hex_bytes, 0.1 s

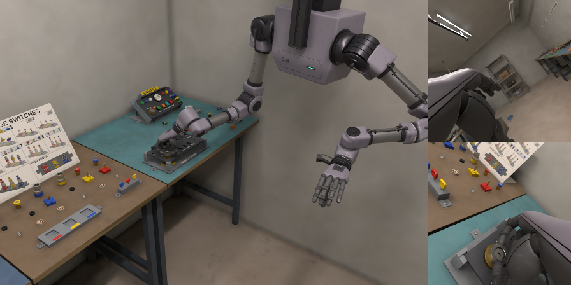R -204 922 1514, 1 100 -1, -96 1 27, 15, tips 15 25 108, 23 67 110, 5 44 64, -12 42 57, -27 39 52. L 341 754 961, -32 77 -56, 39 64 66, 96, tips 15 12 123, 26 -105 124, 5 -106 125, -16 -106 122, -40 -102 103. Base. Camera 981, 1 49 87, 100 -1 0

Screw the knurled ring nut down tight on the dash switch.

7FF7F78007FB7FBA9DFE38008008008008008008008008008008008007FD80A7F3800800800800800800000800800800800800800800800800800800800800800800800800800
